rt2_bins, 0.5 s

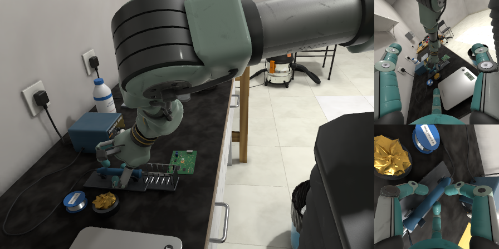R 628 -291 751, 65 -3 -76, 34 -88 32, 36, tips 0 -26 132, 22 13 132, -23 13 133. L 511 68 980, -20 -98 -7, -97 21 -9, 142, tips 0 82 147, 71 -41 147, -71 -41 147. Camera 294 189 1197, 22 -83 -51, -98 -20 -9

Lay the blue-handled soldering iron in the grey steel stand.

0 122 128 158 128 128 128 172 128 123 128 132 130 128 125 130 128 128 128 128 128 128 128 0 128 128 128 128 128 128 128 128 128
